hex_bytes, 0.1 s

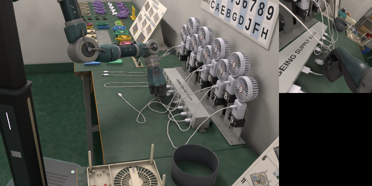R 130 650 1080, 17 99 2, 18 -1 -98, 0, tips 17 39 106, 19 53 108, 7 43 71, -10 41 63, -21 40 57. Base. Camera 1470, 2 51 86, 100 -4 0

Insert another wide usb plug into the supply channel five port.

82E8078387EE7F4865FFF800800800800800800800800800800800800800800800800800800
